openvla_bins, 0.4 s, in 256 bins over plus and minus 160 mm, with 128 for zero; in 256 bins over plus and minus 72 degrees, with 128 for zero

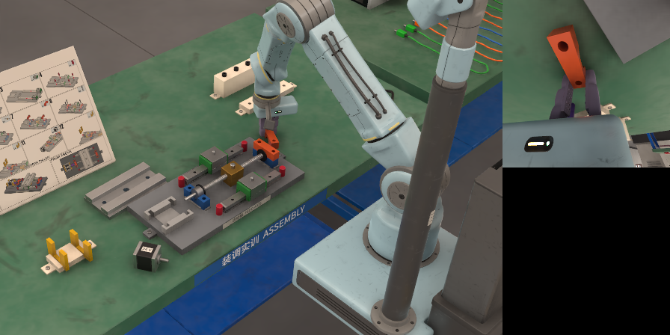R 34 -94 2018, -4 77 63, -96 15 -25, 19. Base. Camera 1217, 4 -77 -63

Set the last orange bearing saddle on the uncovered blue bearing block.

128 111 112 128 128 128 0 128 128 128
